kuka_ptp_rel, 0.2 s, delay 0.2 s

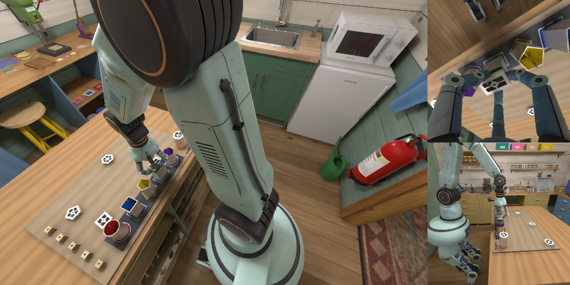R joints 10 8 128 2 38 -42, 342 -63 120, -1 0 -100, 86 51 -1, 35, tips 0 -27 146, 21 12 146, -23 12 146. Torso joints 285. Base. Camera 2 141 669, 24 -57 -78, -92 -39 0

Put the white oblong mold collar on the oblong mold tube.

PTP_REL {A1 0.02, A2 0.64, A3 0.24, A4 0.04, A5 -0.88, A6 -0.07}
GRIP(19.7)
